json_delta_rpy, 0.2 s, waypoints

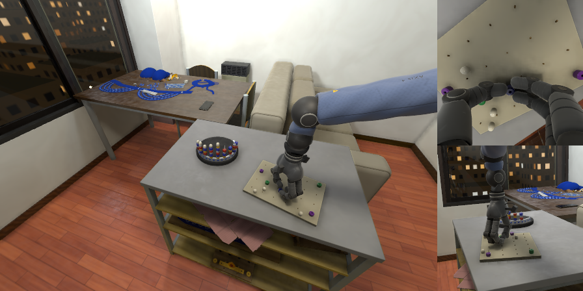R 640 -210 22, 1 -1 -100, -89 -46 -1, 7, tips 0 -16 158, 15 10 158, -15 15 160. Base. Camera 142 3 624, 79 8 -61, 9 -100 0

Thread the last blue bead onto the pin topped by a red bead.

{"arm": {"position": {"x": -0.1, "y": 0.0, "z": 1.2}, "grip": 0.00, "thumb": {"thumb_x": 0.0, "thumb_y": 3.6, "thumb_z": -1.3}, "index": {"index_x": 0.0, "index_y": 0.5, "index_z": 0.0}, "middle": {"middle_x": 0.0, "middle_y": -5.6, "middle_z": -2.7}}}
